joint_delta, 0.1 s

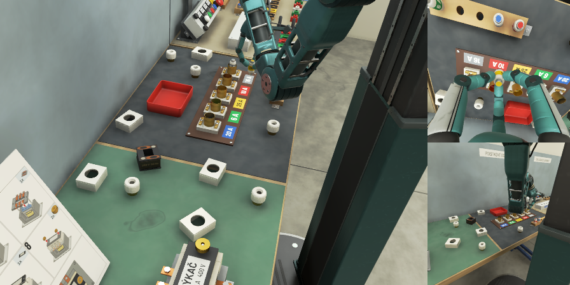R joints 75 19 109 -31 -99 -142, 134 -419 113, 0 0 -100, 59 81 -1, 16, tips 0 -16 151, 15 8 152, -14 8 152. Torso joints 667. Base. Camera 423 771 749, -12 -77 -62, -99 10 8

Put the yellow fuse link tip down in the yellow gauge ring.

R435482544509480478485t500507497i491495495m509495496
